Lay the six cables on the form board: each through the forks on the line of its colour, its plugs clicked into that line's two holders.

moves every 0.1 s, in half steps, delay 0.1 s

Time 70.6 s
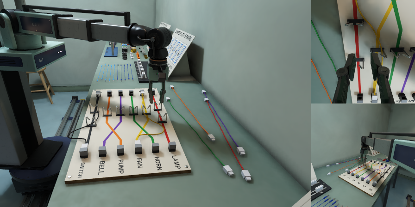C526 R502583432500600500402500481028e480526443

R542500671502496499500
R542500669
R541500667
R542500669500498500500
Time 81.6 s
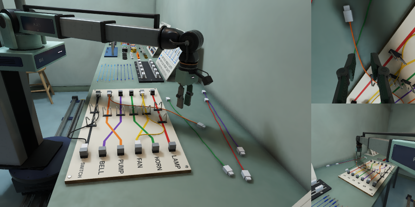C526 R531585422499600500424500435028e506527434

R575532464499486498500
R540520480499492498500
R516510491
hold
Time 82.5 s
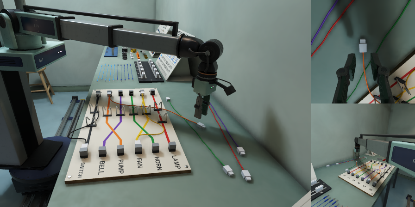C526 R543591415500600500430500428028e521535426

R500552500
R500532500
hold
hold
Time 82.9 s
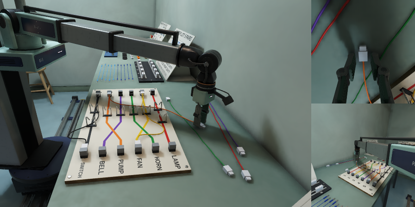C526 R544599415500600500430500429028e521540426

hold
R500498500500500500472
hold
hold
hold
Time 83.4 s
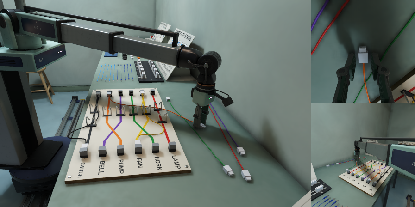C526 R544599415500600500430500429017e521541426

hold
hold
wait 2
R498466501500502500500
R494428502500504500500
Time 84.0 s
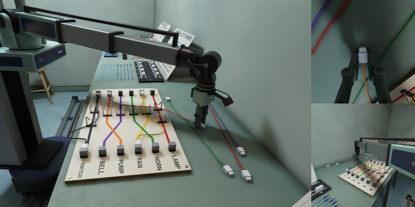C526 R544599415500600500430500429016e521541426

R490388503500506500500
R488370503500508500500
R487362499500508500500
R484360496500506500500
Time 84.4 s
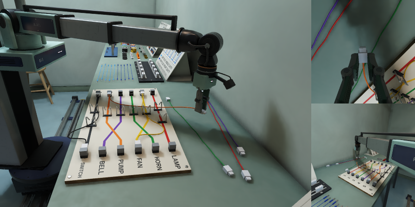C526 R542581416500600500427500431016e520527426

R481360493500506500500
R477366486500508500500
R465396456500512500500
R451430422501518502500
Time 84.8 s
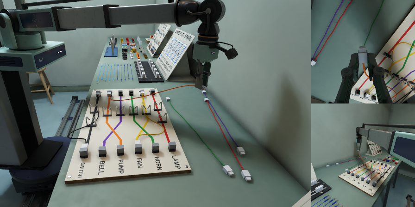C526 R538556413500600500424500435016e516502424

R437466395501522502500
R426486386502524499500
R418496386500524500500
R410498388500524500500
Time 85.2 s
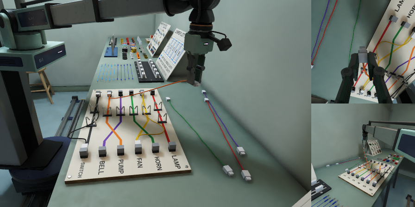C526 R526551395500600501416501446016e505498408

R403498394498526501500
R397498400498526501500
R391498408500524500500
R389498415500524500500
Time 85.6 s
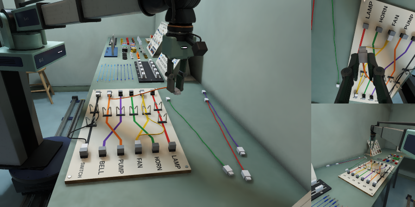C526 R511551380500600500410500457016e494498397

R383498423500524500500
R378498429498524501500
R372500437500524500500
R371504441500524500500
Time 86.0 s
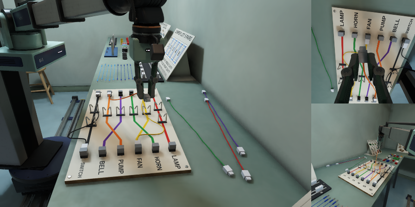C526 R491551367501600500404500470016e475498385

R375520446501522502500
R385540447501518502500
R415574449
R448604450
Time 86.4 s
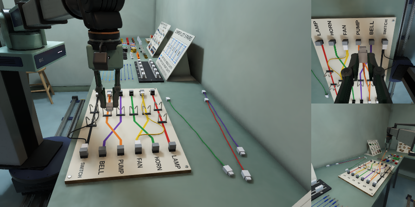C526 R470555358500600501402500482016e456500377

R480626458
R496632472498500501500
R509614510
R519590551
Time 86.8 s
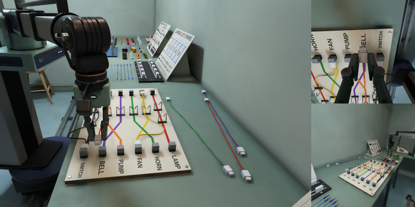C526 R466578352500600501401500483016e450521371

R529558594
R533538617
R533532624
R530534614
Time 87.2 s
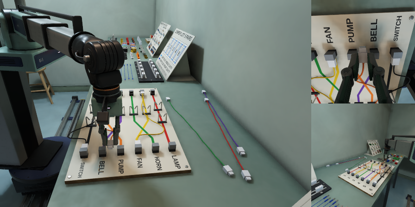C526 R471587369500600500401500483016e454529388

R523540573
R512542528
R504530501
R500516494
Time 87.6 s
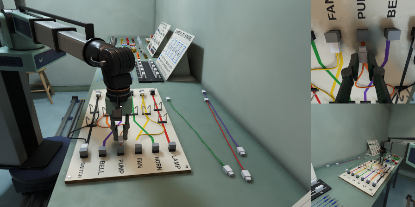C526 R474593378500600500401500483016e456534396

hold
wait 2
R501498498
R500498494
R501498487
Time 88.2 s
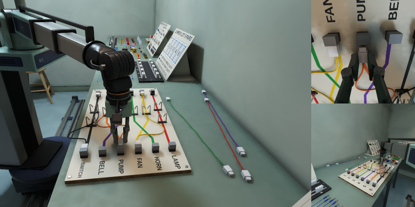C526 R474593377500600500401500483016e457535395

R501500483
R504500478
R506500477
R505500474
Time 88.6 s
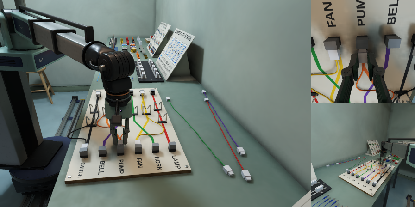C526 R475593375500600501401500483016e457535392

R506500471
hold
hold
R502500493
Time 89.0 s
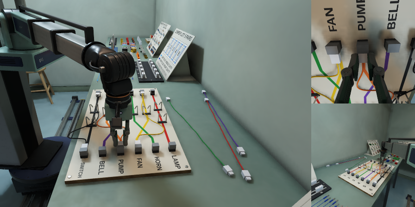C526 R475593373500600502401500483016e458535390

R501500504
R500500506
hold
hold
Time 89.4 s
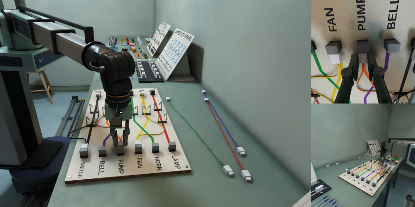C526 R475593373500600500401500483016e457535391

R499500502500500500512
hold
hold
hold
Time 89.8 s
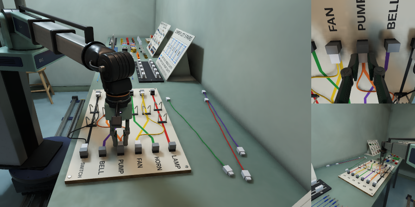C526 R475593374500600500401500483023e457535391

R502482506
R506450515
R519434545
R535444588500498500500
